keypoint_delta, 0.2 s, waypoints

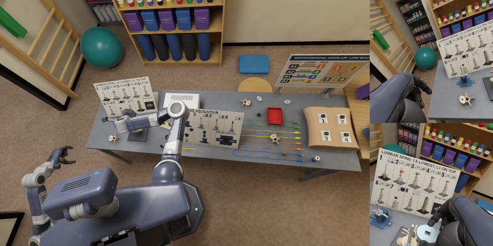R -507 1006 485, -37 93 4, 11 0 99, 17, tips 16 23 124, 15 65 126, 7 44 67, -10 42 60, -21 40 54. L -790 960 258, 19 95 24, 31 18 -93, 45, tips 15 -5 124, 15 -87 126, 6 -43 74, -10 -41 66, -21 -39 60. Base. Camera 1305, -12 91 40, 99 14 0

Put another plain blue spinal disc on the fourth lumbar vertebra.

R505502504500499515497499485t500505499i501495499m500500500r500500500l500500500 L505499505497500502500502494t500500500m500500500r500500499l500500500 B501499499
